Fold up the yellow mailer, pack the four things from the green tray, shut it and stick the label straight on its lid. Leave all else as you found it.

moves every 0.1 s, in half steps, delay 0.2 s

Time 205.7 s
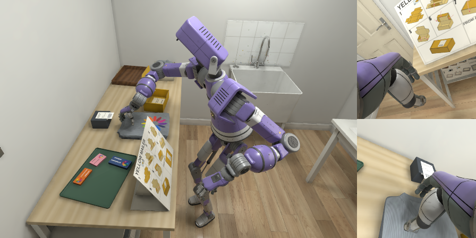C537 R414722526500600500408500540070t515505625i521589625m504589625r487590622e458655582 L538719396492600497596509528041t515481624i521425625m504425625r488425622e630676439

B538507577
B536507574
B533507569
B529506560
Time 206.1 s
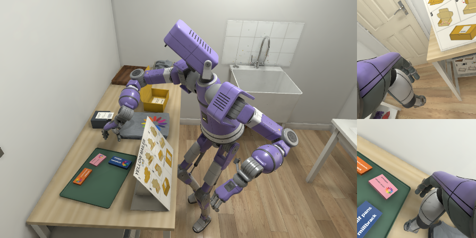C537 R401722483500600500402500518070t515505625i521589625m504589625r487590622e432655548 L551719385493600496587509549041t515481624i521425625m504425625r488425622e631676448

B525504551
R500498502500500500500 B519503538
B512502524
R502498502 B505501511
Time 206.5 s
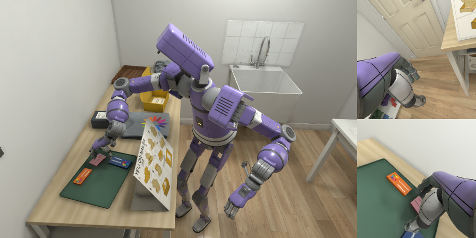C537 R399722451500600500400500501070t515505625i521589625m504589625r487590622e419655522 L563719378493600495577509563041t515481624i521425625m504425625r488425622e631676453

hold
hold
hold
hold
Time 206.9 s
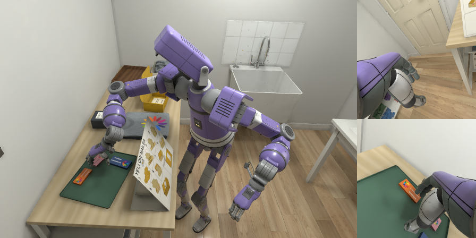C537 R399722445500600500400500498070t515505625i521589625m504589625r487590622e418655519 L565719377494600494576509565041t515481624i521425625m504425625r488425622e631676454

hold
hold
hold
R460512497500514500500
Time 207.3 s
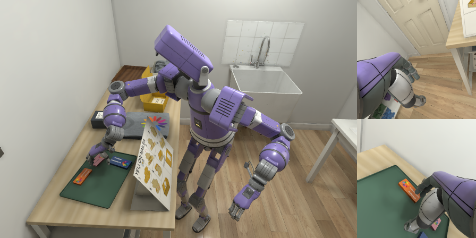C537 R399722445500600500400500498070t515505625i521589625m504589625r487590622e418655519 L565719377494600494576509565041t515481624i521425625m504425625r488425622e631676454

R420526492500528500500
R402534490500534500500
R404534490500534500500
R416538493500532502500
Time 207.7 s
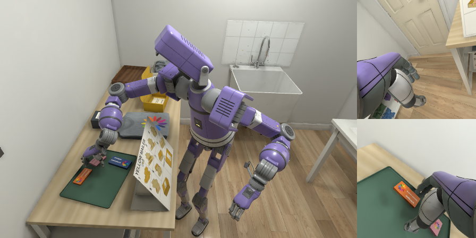C537 R386726444500600500401500514070t515504625i521589625m504589625r487590622e418658513 L565719377494600494576509565041t515481624i521425625m504425625r488425622e631676454

R430546493500526502500
R456556495500516502500e516524451
R478564498e517526465
R494562500e516528477
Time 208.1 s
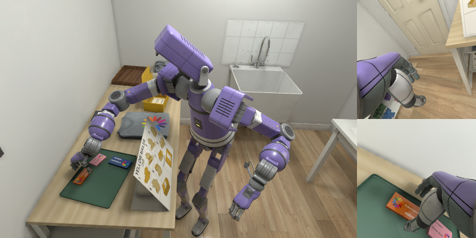C537 R372735443501600500405501532070t515504625i521589625m504589625r487590622e421662502 L565719377494600494576509565041t515481624i521425625m504425625r488425622e631676454

R500550500e515524483
R500530500
R500510500
hold
